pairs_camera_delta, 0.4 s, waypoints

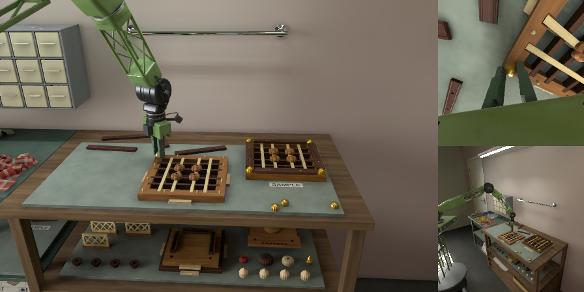R -212 35 1309, 1 90 43, 64 32 -69, 23. Base. Camera 625, -1 -91 -42

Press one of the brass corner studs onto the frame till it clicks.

position x=+0 y=+18 z=+9 rotation rx=-0.1 ry=+0.0 rz=+0.0 grip=-23 | base forward=+0 left=+0 turn_left=+0.0
